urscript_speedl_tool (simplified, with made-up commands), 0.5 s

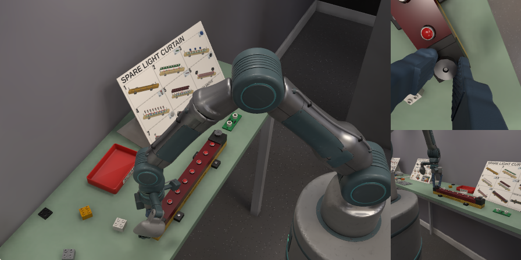R -119 1210 818, -1 100 0, 25 0 -97, 24. Base. Camera 1276, 0 71 70, 100 0 0

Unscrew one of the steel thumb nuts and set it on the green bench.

speedl(in_tool([0.021, -0.012, 0.000, 0.00, 0.01, -2.12]), a=5)
rq_move(255)
set_base([0.000, 0.000, 0.000])
